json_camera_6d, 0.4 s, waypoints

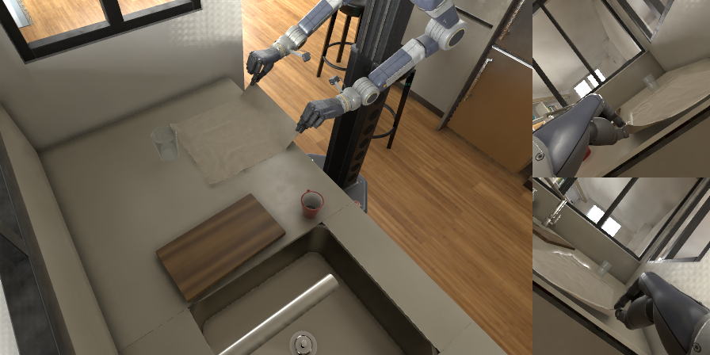R -49 -337 1245, -51 81 29, -53 -3 -85, 0, tips 10 38 124, 18 46 124, 6 45 63, -10 43 56, -22 41 51. L 108 -155 1110, -62 70 36, 62 15 77, 0, tips 14 -40 126, 16 -53 126, 6 -45 63, -10 -42 56, -22 -42 51. Camera 1795, 2 -61 -79
{"right": {"position": [-0.049, -0.337, 1.245], "rotation": [0.680, 0.589, -0.437, -0.525, -0.025, -0.851], "gripper": 0.000, "thumb": [0.010, 0.038, 0.124], "index": [0.018, 0.046, 0.124], "middle": [0.006, 0.045, 0.063], "ring": [-0.010, 0.043, 0.056], "little": [-0.022, 0.041, 0.051]}, "left": {"position": [0.108, -0.155, 1.110], "rotation": [-0.486, -0.700, 0.523, 0.621, 0.145, 0.771], "gripper": 0.000, "thumb": [0.014, -0.040, 0.126], "index": [0.016, -0.053, 0.126], "middle": [0.006, -0.045, 0.063], "ring": [-0.010, -0.042, 0.056], "little": [-0.022, -0.042, 0.051]}}

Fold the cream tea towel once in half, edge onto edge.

{"right": {"position": [-0.105, -0.338, 1.184], "rotation": [0.669, 0.598, -0.442, -0.599, 0.083, -0.796], "gripper": 0.000, "thumb": [0.017, 0.054, 0.117], "index": [0.020, 0.030, 0.116], "middle": [0.006, 0.045, 0.063], "ring": [-0.011, 0.042, 0.056], "little": [-0.021, 0.041, 0.051]}, "left": {"position": [0.056, -0.157, 1.048], "rotation": [-0.495, -0.694, 0.522, 0.702, 0.035, 0.712], "gripper": 0.000, "thumb": [0.017, -0.064, 0.117], "index": [0.021, -0.030, 0.116], "middle": [0.006, -0.044, 0.064], "ring": [-0.010, -0.042, 0.056], "little": [-0.021, -0.041, 0.051]}}
